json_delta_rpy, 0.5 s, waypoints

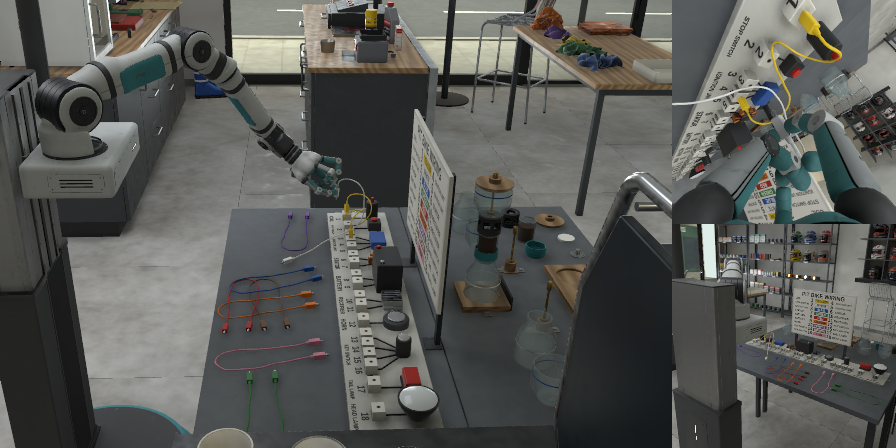R 697 383 153, 77 -22 -60, 57 -21 80, 38, tips 0 28 100, 12 -2 143, 16 21 108, -16 21 108, -12 -2 142. Base. Camera 561 -1636 1022, 6 90 -44, 100 -6 2

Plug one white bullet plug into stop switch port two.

{"arm": {"position": {"x": 31.6, "y": 15.0, "z": -37.9}, "rotation": {"roll": -2.1, "pitch": -4.0, "yaw": 4.8}, "index": {"index_x": -11.9, "index_y": 0.7, "index_z": -7.5}, "middle": {"middle_x": 0.0, "middle_y": 0.2, "middle_z": 0.4}, "ring": {"ring_x": -0.1, "ring_y": 0.5, "ring_z": 0.5}, "little": {"little_x": 11.5, "little_y": 1.3, "little_z": -7.3}}}
